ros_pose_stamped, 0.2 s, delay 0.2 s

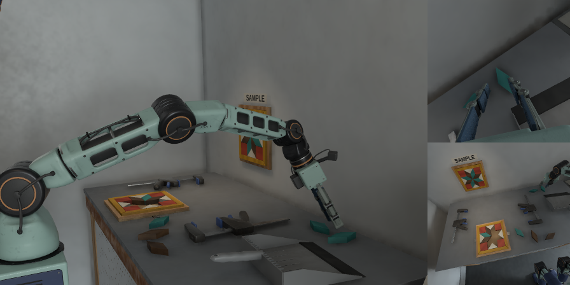R 830 -58 67, 45 -14 -88, -34 -94 -2, 51. Base. Camera 17 -1041 472, 41 90 -14, 91 -42 -3
pose: {position: {x: 0.8302, y: -0.0581, z: 0.0674}, orientation: {x: 0.955, y: -0.172, z: 0.239, w: 0.032}}
gripper: {position: 0.0513}
base: {forward: 0.0000, left: 0.0000, turn_left: 0.000}

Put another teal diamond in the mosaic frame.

pose: {position: {x: 0.8473, y: -0.0790, z: 0.0531}, orientation: {x: 0.947, y: -0.210, z: 0.240, w: 0.044}}
